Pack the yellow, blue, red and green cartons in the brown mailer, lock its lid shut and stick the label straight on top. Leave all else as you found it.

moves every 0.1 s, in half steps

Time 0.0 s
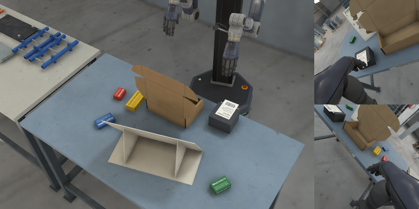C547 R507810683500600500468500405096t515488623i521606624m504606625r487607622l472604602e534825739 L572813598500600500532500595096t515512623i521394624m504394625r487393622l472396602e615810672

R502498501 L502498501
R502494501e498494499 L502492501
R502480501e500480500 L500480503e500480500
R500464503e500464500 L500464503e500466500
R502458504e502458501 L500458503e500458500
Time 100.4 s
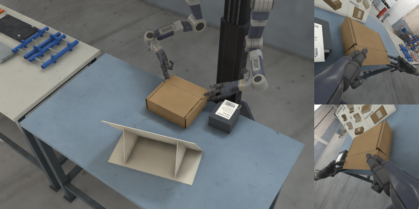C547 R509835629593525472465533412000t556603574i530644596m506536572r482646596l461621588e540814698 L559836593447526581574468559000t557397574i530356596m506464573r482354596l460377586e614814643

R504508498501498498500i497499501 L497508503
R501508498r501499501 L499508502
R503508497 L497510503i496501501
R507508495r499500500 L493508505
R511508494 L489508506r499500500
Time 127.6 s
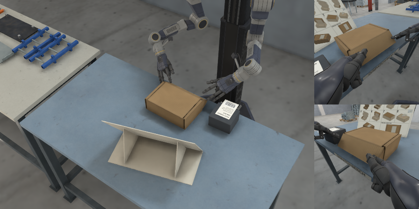C547 R504853631559579483476497403000t556603574i532643598m506536572r483645598l461621588e544813702 L561843589478588542587498550000t557397574i527359600m506464573r483358601l460377586e617812651

L492470488476516479500
L491472489477516480500
L486474488477516480500
L466472481480516480500
L444470473484516478500
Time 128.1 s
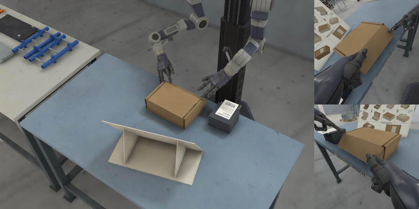C547 R504853631559579483476498403000t556603574i532643598m506536572r483645598l461621588e544813702 L556835584501597524592490537000t557397574i527359600m506464573r483358601l460377586e617814641

R498504499 L422472467489514480500
L407476467491514479500
L404476467491514479500
L404474467493512481500
L404476467493512481500
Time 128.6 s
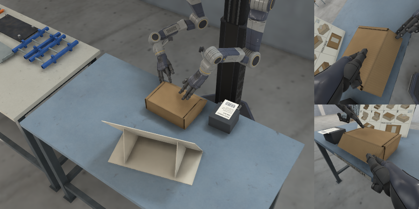C547 R504853631559579483476497403000t556603574i532642598m506536572r483645598l461621588e544813702 L531828574524596514593473527000t557397574i527359600m506464573r483358601l460377586e602811610

L404478467492512482500
L402484473495508485500
L399492479498504487500
L398500486499498489500
L400506490502496489500
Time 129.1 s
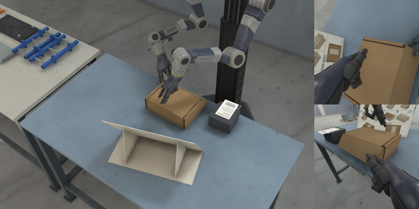C547 R504853631559579483476497403000t556603574i532642598m506536572r483645598l461621588e544813702 L504826568539591511588459524000t557397574i527359600m506464573r483358601l460377586e578795593

L410514491502496491500
L420522492502496494500
L447538497503496497500
L480552504
L503552508
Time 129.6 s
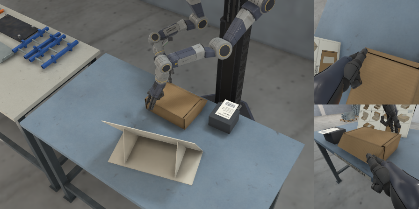C547 R503853631559579483476497403000t556603574i532642598m506536572r483645598l461621588e544813702 L490835568544589514585454525000t557397574i527359600m506464573r483358601l460377586e561779593

L514536512
L512518510
hold
hold
R493508496506496511500
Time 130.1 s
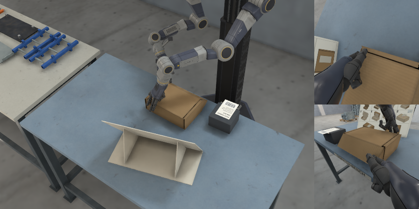C547 R503853631558580484476497403000t556603574i533642598m506536572r483645598l461621588e544813702 L490838569542590513586456526000t557397574i525357598m506464573r483358601l460377586e564783594

R485514495509492523500
R482516493511490528500
R484518488510490525500
R483520486509492521500
R485520484508494515500
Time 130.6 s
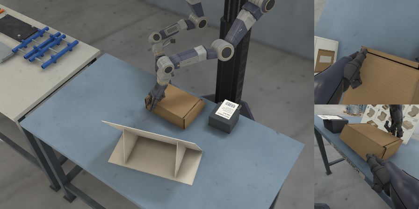C547 R498857629539591488486493401000t556603574i535643597m506536572r483645598l461621588e543813703 L490838569542590513586456526000t557397574i524357597m506464573r483358601l460377586e564783594

R484516481509496511500
R484514478509498508500
R484512476509498505500
R481508476509500505500
R481506479
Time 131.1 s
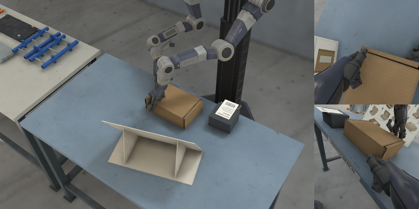C547 R494859625534594491491493401000t556603574i535639601m506536572r483645598l461621588e539814700 L490838569542590513586456526000t557397574i525357597m506464573r483358601l460377586e564783594

R483502480
R484502481
R483500483
R488498487
hold
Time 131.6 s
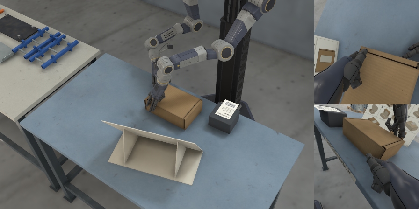C547 R492860622534594492491494401000t556603574i535635605m506536572r483645598l461621588e535814698 L490838569542590514585456527000t557397574i522355596m506464573r483358601l460377586e564783594

hold
hold
R498488530 L508474497499500504500
R499474562504504501500 L512444489495496512500
R492456564508496507500 L518426489493492520500
R479440548508488512500 L522430496493490523500
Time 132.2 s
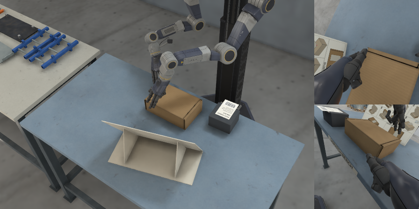C547 R491855631532595494492496400000t556603574i527641600m506536572r483645598l461621588e540814700 L492828567533593512588464532000t557397574i526358599m506464573r483358601l460377586e569788593

R464428527510482516500 L518456497495494515500
R454424513511478518500
R451424508513478519500
R455428509511480518500
R475454507506488511500
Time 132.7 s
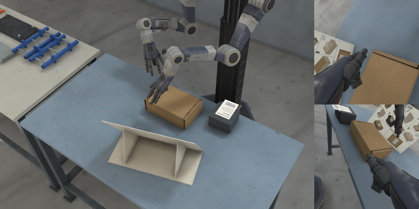C547 R479835637516598508510506401000t556603574i527642600m506536572r483645598l461621588e526815691 L493823566527596511589471535000t557397574i526358599m506464573r483357601l460377586e572790593

hold
R503498503
hold
hold
hold
